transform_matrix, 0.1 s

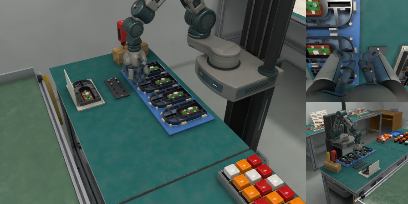R 450 -146 867, 0 1 -100, 68 -73 -1, 15, tips 0 -17 157, 17 0 158, 0 17 158, -17 0 158. Base. Camera 936 941 1675, -37 -69 -62, -88 47 -1
matrix: 0.733 0.680 -0.002 0.450 0.680 -0.733 0.009 -0.146 0.004 -0.008 -1.000 0.867; gripper: 0.015; thumb: 0.000 -0.017 0.157; index: 0.017 0.000 0.158; middle: 0.000 0.017 0.158; ring: -0.017 0.000 0.158
base: 0.000 0.000 0.000

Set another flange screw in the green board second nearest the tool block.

matrix: 0.734 0.679 0.002 0.480 0.679 -0.734 0.004 -0.189 0.004 -0.001 -1.000 0.867
